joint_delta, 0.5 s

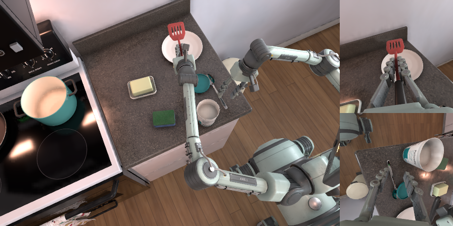R joints 101 -6 -62 69 -83 98 -78, 487 215 93, -3 36 -93, 37 87 33, 45. L joints -35 130 34 90 -71 18 18, 760 298 124, 87 -27 -42, -27 -96 7, 8. Torso joints 235. Camera 155 551 1007, 36 -9 -93, -41 -91 -7

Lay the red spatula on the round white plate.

R596431381389535533313500 L315553595392534413417493
